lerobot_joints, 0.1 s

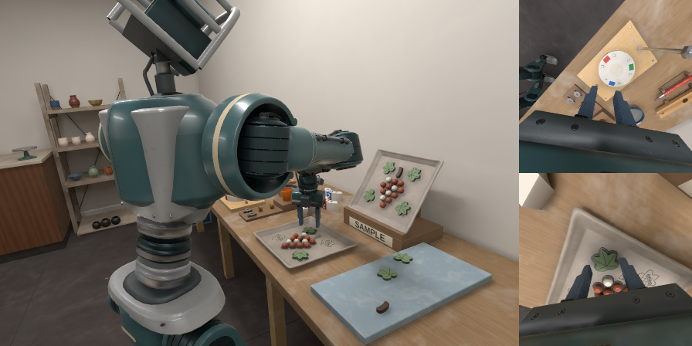R joints 78 2 -108 56 -90 68 -141, 527 0 40, 0 1 -100, 28 -96 -1, 50. L joints 88 43 -83 40 85 -92 97, 591 460 222, 1 -1 -100, 99 17 1, 30. Torso joints 432. Base. Camera -327 -569 528, 70 66 -27, 66 -75 -8
{"right_j1.pos": 78.4, "right_j2.pos": 2.1, "right_j3.pos": -107.8, "right_j4.pos": 56.2, "right_j5.pos": -89.6, "right_j6.pos": 68.0, "right_j7.pos": -140.6, "right_grip.pos": 46, "left_j1.pos": 87.9, "left_j2.pos": 42.8, "left_j3.pos": -83.3, "left_j4.pos": 39.9, "left_j5.pos": 85.3, "left_j6.pos": -91.8, "left_j7.pos": 96.8, "left_grip.pos": 27, "t1.pos": 432.1, "forward.pos": 0.0, "left.pos": 0.0, "turn_left.pos": 0.0}

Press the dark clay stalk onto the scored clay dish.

{"right_j1.pos": 82.1, "right_j2.pos": 8.8, "right_j3.pos": -107.9, "right_j4.pos": 68.0, "right_j5.pos": -90.0, "right_j6.pos": 69.1, "right_j7.pos": -134.2, "right_grip.pos": 27, "left_j1.pos": 87.9, "left_j2.pos": 42.9, "left_j3.pos": -83.3, "left_j4.pos": 40.1, "left_j5.pos": 85.3, "left_j6.pos": -91.8, "left_j7.pos": 96.9, "left_grip.pos": 27, "t1.pos": 432.1, "forward.pos": 0.1, "left.pos": 0.1, "turn_left.pos": 0.0}
